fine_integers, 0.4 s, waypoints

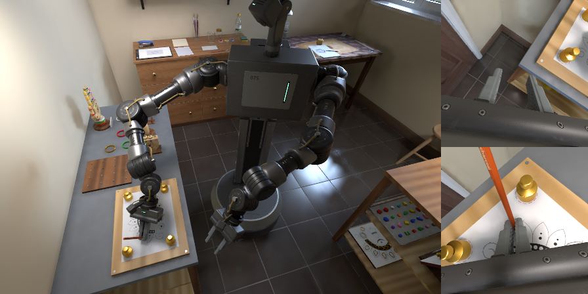R 658 -436 36, 64 -9 -76, -15 -99 0, 5. L 682 -160 100, 42 -42 -80, -71 -70 0, 42. Base. Camera 989 -110 883, -71 -7 -70, -12 99 1
65837,-43612,3611,28950,-2120,10651,537,68150,-15960,9957,25580,-10680,8475,4208,0,0,0

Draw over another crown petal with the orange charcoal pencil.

66337,-44284,3957,28993,-2123,10594,0,68169,-15972,9947,25583,-10680,8471,4207,-1,0,-2
